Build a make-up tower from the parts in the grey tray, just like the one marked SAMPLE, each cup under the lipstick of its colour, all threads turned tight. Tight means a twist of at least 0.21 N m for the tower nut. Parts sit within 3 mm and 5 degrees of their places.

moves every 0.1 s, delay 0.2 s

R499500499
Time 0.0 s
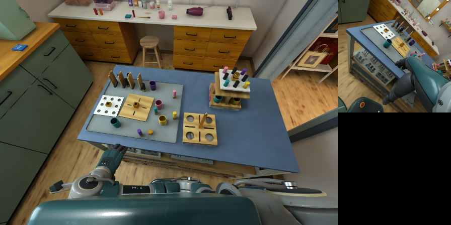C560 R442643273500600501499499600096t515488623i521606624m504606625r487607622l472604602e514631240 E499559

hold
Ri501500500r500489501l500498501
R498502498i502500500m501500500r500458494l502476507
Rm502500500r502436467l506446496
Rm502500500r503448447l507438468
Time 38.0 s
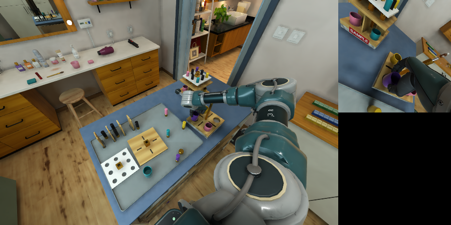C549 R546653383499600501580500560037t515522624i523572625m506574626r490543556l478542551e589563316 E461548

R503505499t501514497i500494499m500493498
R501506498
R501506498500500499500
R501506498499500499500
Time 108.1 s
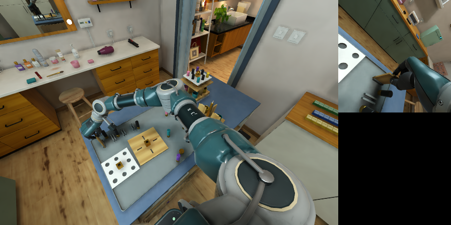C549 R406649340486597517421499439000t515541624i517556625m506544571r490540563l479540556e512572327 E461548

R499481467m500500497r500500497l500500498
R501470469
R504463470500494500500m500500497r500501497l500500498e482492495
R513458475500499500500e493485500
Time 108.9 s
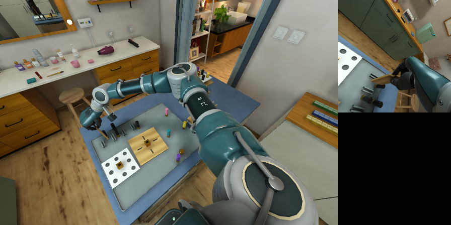C549 R416629344488597520414499450000t514542624i518556625m506544564r490541558l478541552e526556333 E461548

R551496504500517499500t505520491m500501499r500501499l500501499
R551498507500518498500
R551498511500519498500
R552499512500520498500r500501499
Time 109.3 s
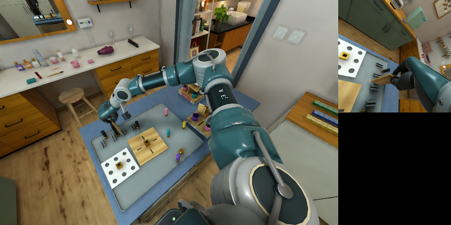C549 R440626351494598521403499478000t514542624i518556625m506545563r490542556l478542551e545549334 E461548

R552499511500520498500e518501497
R551500511500519498500e514502497
R549499513501519499500e515502496
R544500512500517499500
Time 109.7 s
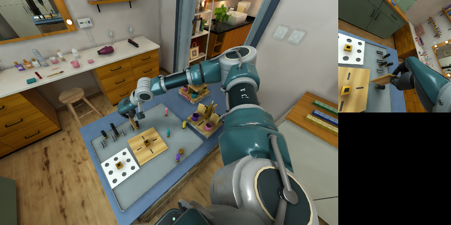C549 R460625358500598522400499505000t514542624i518556625m506545563r490543556l478542551e564547330 E461548

R537500509500514499500
R527500506500510499500
R519501502500507499500t505520492
R510502499
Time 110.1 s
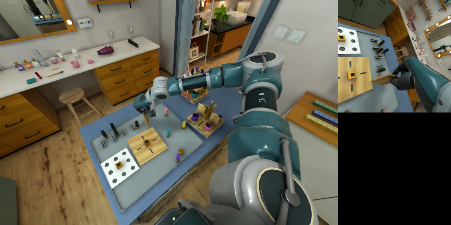C549 R473625363504598521403499523000t514542624i518556625m506545563r490543556l478542551e577549324 E461548

R504502497500501499500
hold
Rt506521491
hold
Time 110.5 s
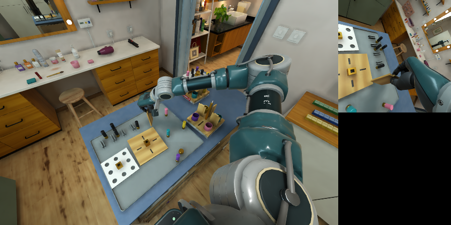C549 R476625364505598521403499526000t515541624i518556625m506545563r490543556l478542551e579549323 E461548

hold
hold
R501501496
R500501497
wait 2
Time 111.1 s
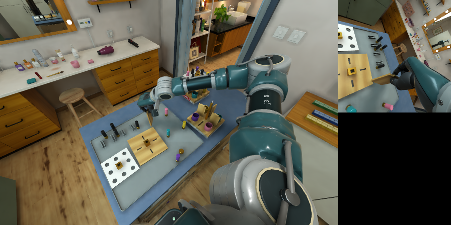C549 R476624364505598521403499526000t515541624i518556625m506545563r490543556l478542551e578549323 E461548

R502502495
B500499498
B498495487
B496489469
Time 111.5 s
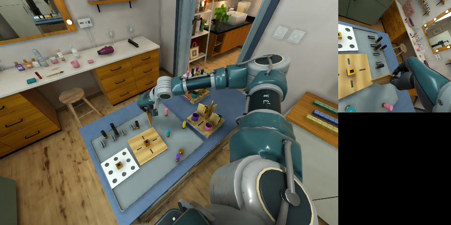C549 R475624364505598521403499526000t515541624i518556625m506545563r490543556l478542551e578549323 E461548

B493483451
B492479440
Rt507521491 B491478437
B492479442
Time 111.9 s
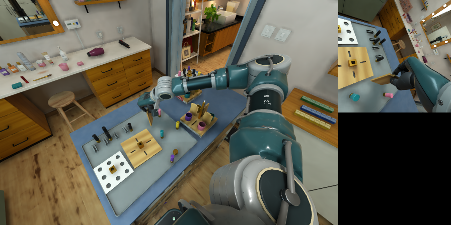C549 R476625364505598521403499526000t515541624i518556625m506545563r490543556l478542551e580549323 E461548

B494484454
B496490472
hold
hold
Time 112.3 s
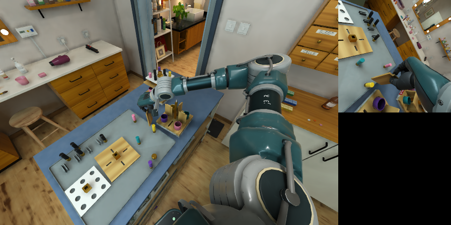C549 R475625363504598521403499526000t517541624i518556625m506545563r490543556l478542551e578549323 E461548

hold
hold
hold
hold
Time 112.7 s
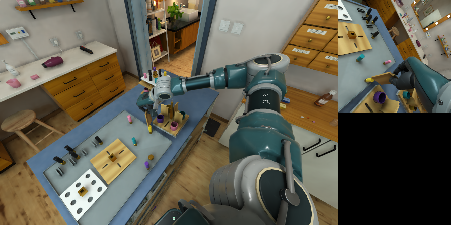C549 R475625364505598522403499526000t518541624i518556625m506545563r490543556l478542551e579549324 E461548

Rt503521491
hold
hold
R505496497500501500500
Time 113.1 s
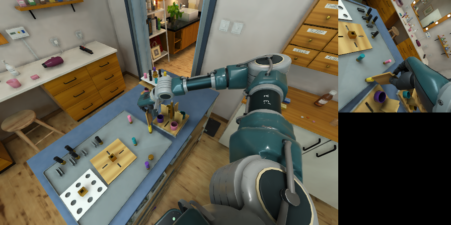C549 R475625364505598521403499526000t517541624i518556625m506545563r490543556l478542551e578549323 E461548

R509491498501503500500
R516491500503507500500
R522495501504510500500
R529498503505513500500
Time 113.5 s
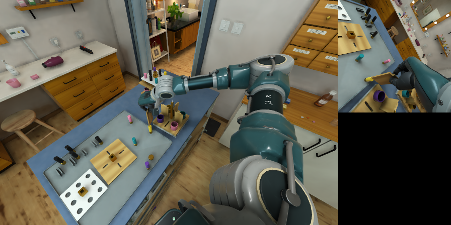C549 R478622364505597522404498529000t517541624i518556625m506545563r490543556l478542551e582549321 E461548

R534500504506515500500
R536504505507516500500
R534509505506515500500
R526517504505511499500
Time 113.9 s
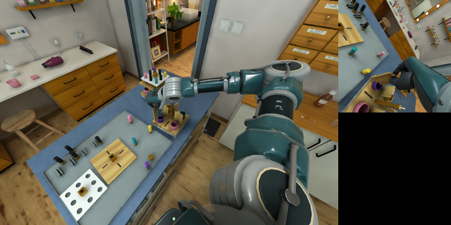C549 R491621367510595530413494549000t517541624i518556625m506545563r490543556l478542551e591552315 E461548

R518523503503507499500
R510523501
R505518500
R502510498
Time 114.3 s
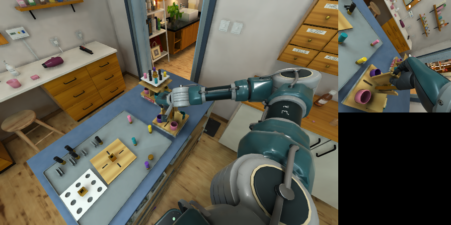C549 R499627370514594533419492558000t517541624i518556625m506545563r490543556l478542551e593554313 E461548

hold
hold
hold
hold
R502502497500501500500
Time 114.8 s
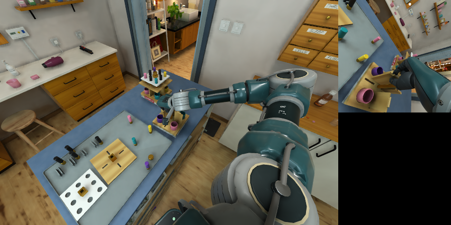C549 R500630370514593533419492558000t517541624i518556625m506545563r490543556l478542551e593555314 E461548

R503502497
hold
hold
hold
R502505498500498499500
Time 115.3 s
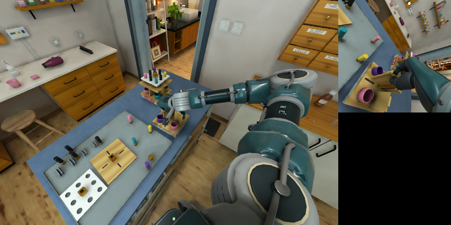C549 R500631370514593533420491559000t517541624i518556625m506545563r490543556l478542551e593555313 E461548

R503509499501496498500
R504513500501495497500
R504515500501495497500
R504514499501496498500e471500522
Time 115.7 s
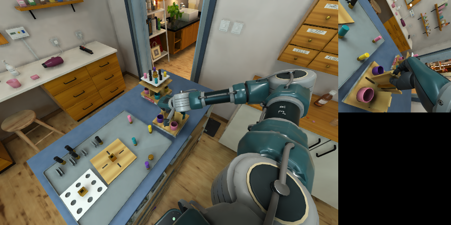C549 R501634371515593535416493554000t517541624i518556625m506545563r490543556l478542551e592555314 E461548

R503512498
R502507497
hold
hold
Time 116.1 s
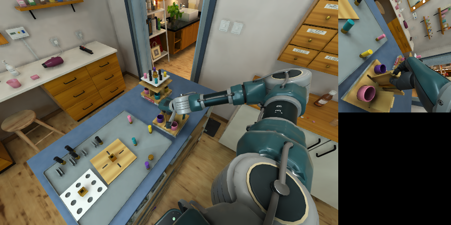C549 R501638371515592536415493552000t517541624i518556625m506545563r490543556l478542551e591555315 E461548

hold
hold
R502503495
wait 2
R502502496
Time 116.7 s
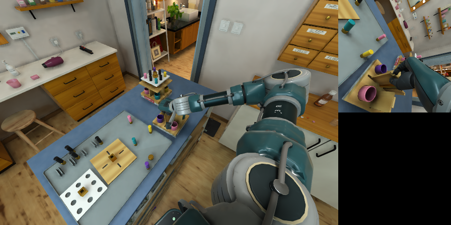C549 R501638371515592536415493552000t517541624i518556625m506545563r490543556l478542551e591556315 E461548

Rt502520492
hold
hold
hold
R502502497
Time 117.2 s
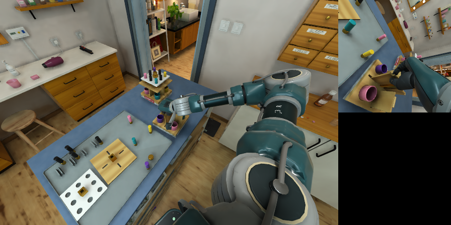C549 R501638371515592536415493552000t516541624i518556625m506545563r490543556l478542551e592556315 E461548

R502503497
R502505497
R501507497
R501507496
R500505495499499500500
R500500497500500500500
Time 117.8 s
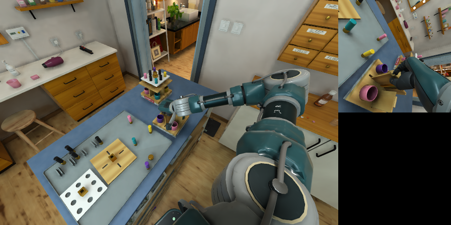C549 R501639371514592536415493552000t516541624i517556625m506545563r490543556l478542551e591556315 E461548

hold
hold
hold
hold
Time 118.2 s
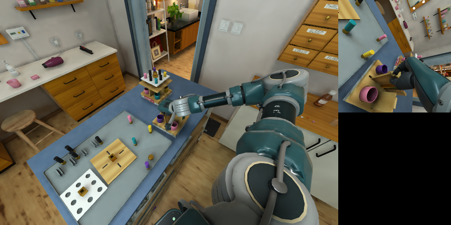C549 R501639371514592536415493552000t516541624i517556625m506545563r490543556l478542551e591556315 E461548

hold
R502495497
R502489498
R501486497t504520491
R502489497
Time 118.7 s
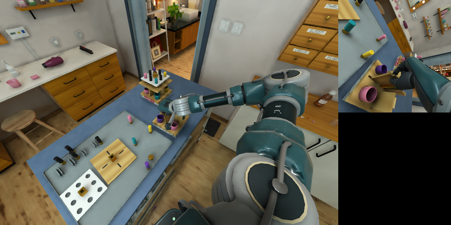C549 R501636371514592536415493552000t516541624i517556625m506545563r490543556l478542551e592555314 E461548

hold
hold
R501503497
R501503497
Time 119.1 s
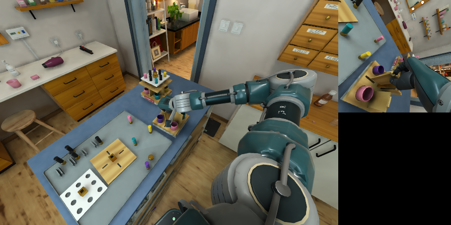C549 R501633371514592536415493552000t516541624i517556625m506545563r490543556l478542551e593555313 E461548

hold
hold
R502506498500502500500
R503510499500504501500
R503512499500504500500
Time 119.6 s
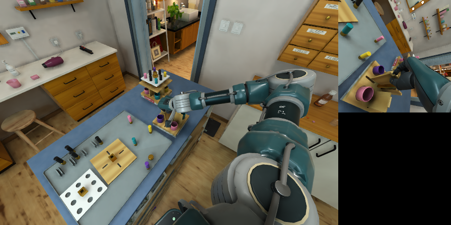C549 R501634371514592536415493552000t516541624i517556625m506545563r490543556l478542551e592555314 E461548

R503512498500502500500
hold
R502504497
hold
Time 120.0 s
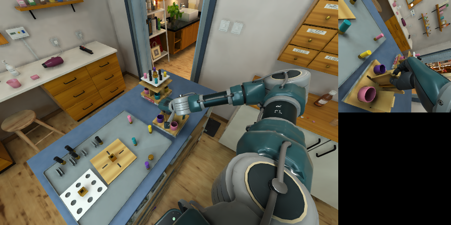C549 R501638371515592535418492556000t516541624i517556625m506545563r490543556l478542551e591556315 E461548

hold
hold
R501502497
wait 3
R502502496
R502502495
R502502495
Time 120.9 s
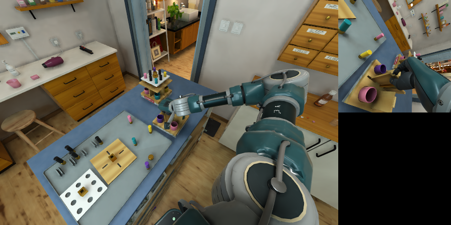C549 R501638371515592535418492556000t516541624i517556625m506545563r490543556l478542551e591556315 E461548

hold
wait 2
R502503498
R501504499
R501506498
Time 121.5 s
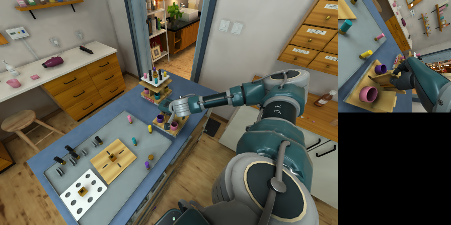C549 R501638371515592535418492556000t516541624i517556625m506545563r490543556l478542551e591556315 E461548

R501507497
R501507496
R500505495
R499503493499500500500
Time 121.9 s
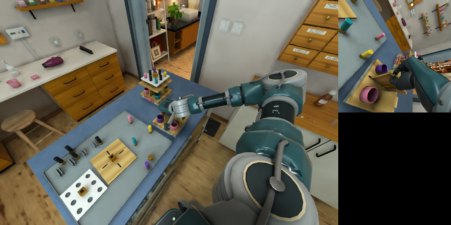C549 R501640371515592535418492556000t516541624i517556625m506545563r490543556l478542551e590557316 E461548

R499502492
R499503492
R499503492499500500500
R500503495498500501500
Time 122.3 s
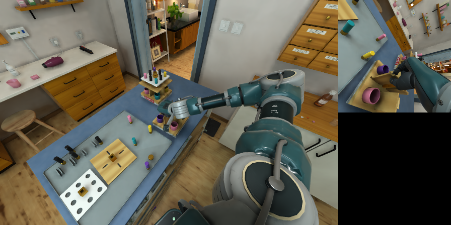C549 R500641369514593534418492556000t516541624i517556625m506545563r490543556l478542551e590557316 E461548

R502503499496500502500
R505504502495500502500
R506503502494500503500
R506504502494500503500
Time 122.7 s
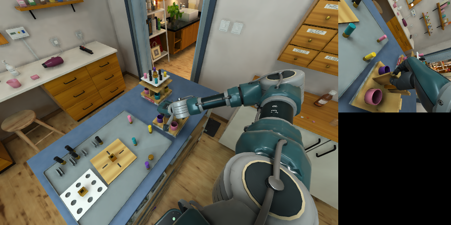C549 R500641369511595529418492557000t516541624i517556625m506545563r490543556l478542551e590557316 E461548

R505504502495500503500
R504504501
R503505499
R502507497
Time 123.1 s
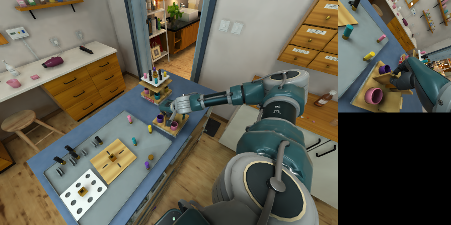C549 R501642371508597524418492557000t516541624i517556625m506545563r490543556l478542551e591556315 E461548

R501508496
R501508496
R502508496
R502508496
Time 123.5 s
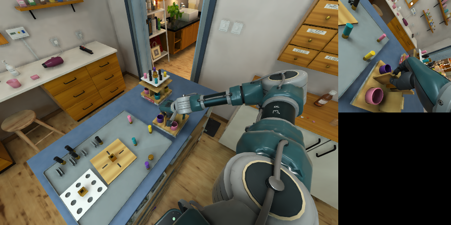C549 R501644371508597524418492557000t516541624i517556625m506545563r490543556l478542551e591557315 E461548

hold
R502505496
R501501496500500500500
hold
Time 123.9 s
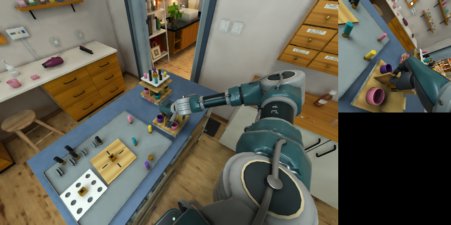C549 R501645371508597524418492557000t516541624i517556625m506545563r490543556l478542551e590557316 E461548

hold
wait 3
R502501497t502512496i501487495
Rt500502499i500498499
Rt500499500i500501500
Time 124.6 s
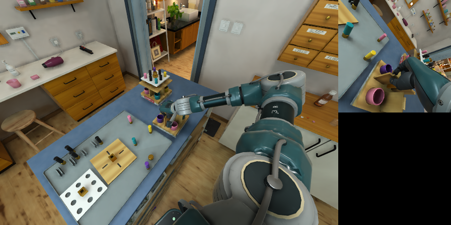C549 R501645371507597524418492557000t516541624i517556625m506545563r490543556l478542551e591557315 E461548

Rt500499500i500502500
Rt500498500i500502500
Rt500498500i500502500
Rt500491500i499506500m500499503r500499502l500499502
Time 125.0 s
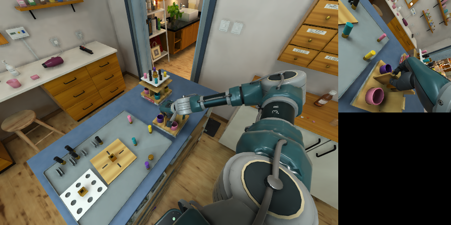C549 R501644371507597524418492557000t516539624i517559625m506545563r490543556l478542551e591557315 E461548

Rr500499503l501498503
Ri499503500m500499507r500498507l501498506
R501502496t499497500i499501500m500500505r500499506l500499503
R502496496m500500504l500500502
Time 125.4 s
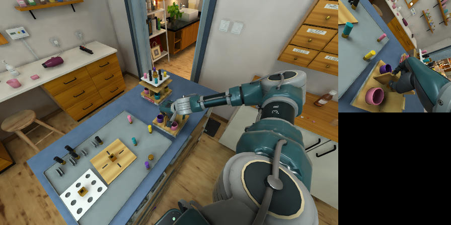C549 R501644371507597525418492557009t516531624i516564625m507544567r490541559l478540554e591557315 E461548

R502487497i499500500m500500502r500500502l500500502
R502477497m500500502r500500502
R502471497m500500502r500500502
R501473497m500500502r500500502l500500502
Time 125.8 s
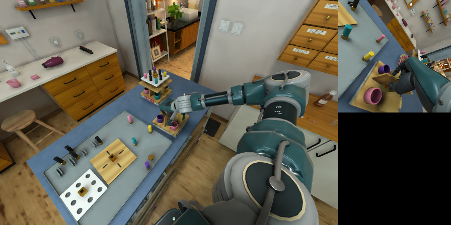C549 R501639371507597525418492557010t515530624i515565626m507544571r490540564l478540557e593556313 E461548

R501480497m500500502
R501490497
Rl501499501
hold
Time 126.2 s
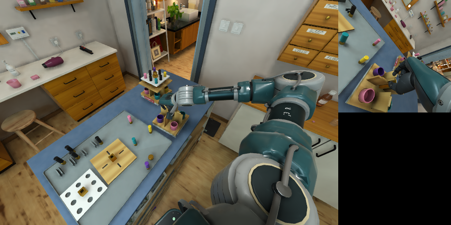C549 R501629371507597525418492557010t515530624i515565626m507544573r490540566l478540559e595555311 E461548

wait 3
Rt500497501i500504501m499500503
Rt500486502i501516502m499499516
Rt500471501i503528501m497522541
Rt500464498i507534498m499545547
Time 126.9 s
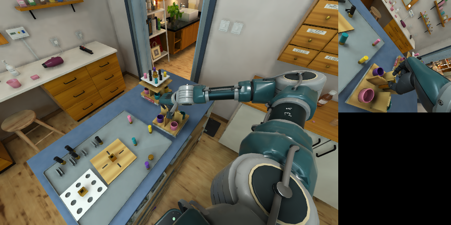C549 R501629371507597525418492557022t515522626i516574627m506542584r490540566l479539560e596555311 E461548

Rt500471496i506523497m499555532
Rt500484497i506514497m502543511
Rm502524501
hold
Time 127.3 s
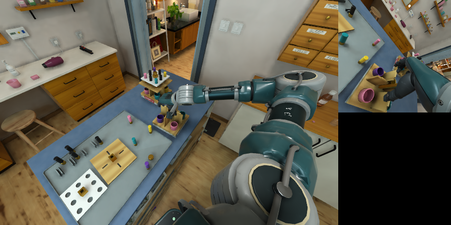C549 R501629371507597524418492557095t515490623i522603625m505596626r490540566l479539560e596555311 E461548

hold
R498497494t500501500i500496501m500498500
R493494491t500507501i500489501m500492500
R482498483498501501500t500512501i500485501m500488500
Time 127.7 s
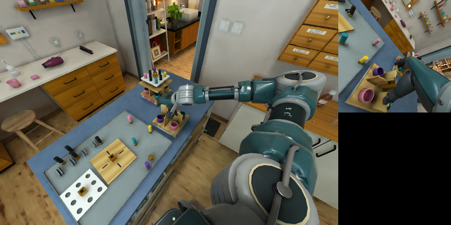C549 R500628371507597525418492557096t515489623i524603625m506605625r490540566l479539560e595555311 E461548

R472507476497501501500t500515501i500487500m500488500
R464513470497501501500t500513500i500488500m500488500e446500539
R460515468496502501500t500513500i500488500m500488500
R459514467496502501500t500514500i500488500m500488500
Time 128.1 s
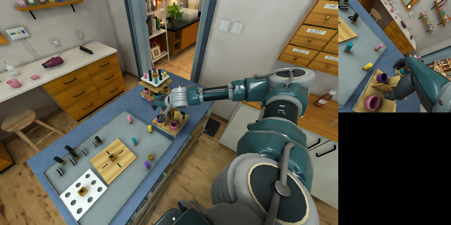C549 R487631362506598521420492559067t515505624i524586625m506589625r490540566l479539560e588555317 E461548

R459515465496502501500t500512500i500495500m500488500
R459515466496501501500t500504500i500495500m500495500
R459515466496501501500t500502500m500495500e435512524
R459515467496501501500i500498500m500499500e434513520
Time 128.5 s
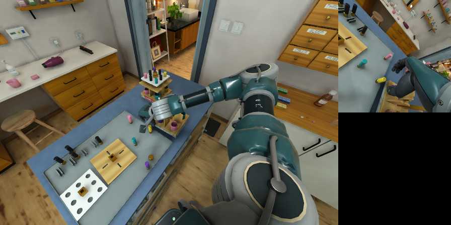C549 R472635350504599515421494561045t515517624i524577625m506577626r490540566l479539560e572558327 E461548

R459515466497502501500t501508499i499496499m500495499r500500498l500501498e434514516
R459515466496502501500t501500500i500499500m500499500r499500500l500501500e434516511
R459514467496501501500t500507499i500496500m500495499r500500499l500500499e436517506
R459515467496501501500t499498500i500502500m500501500r500500501l500500501e438518502
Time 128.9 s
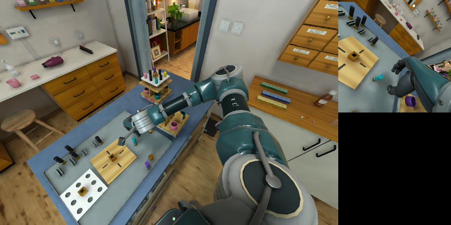C549 R454641337502600509423496564038t516521624i523573625m506574625r490540565l479539559e552562332 E461548

R460516467497502502500e439518498
R460517467497502502500
R463521468497501501500
R472527475498501501500
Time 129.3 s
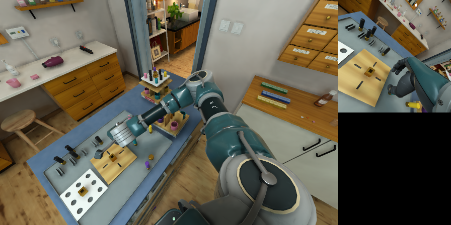C549 R436647324500600504425497566040t515520624i523575625m506575625r490540566l479539560e532569332 E461548

R482532483
R493528491499500500500e477517490
R499520495e483509493
R502511497
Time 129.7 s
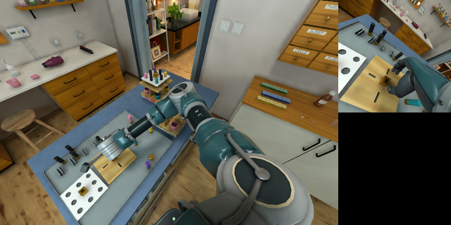C549 R427658318499600501425499567041t515519624i523575625m506575625r490540566l479539560e522578329 E461548

R502506497
hold
hold
R501508496
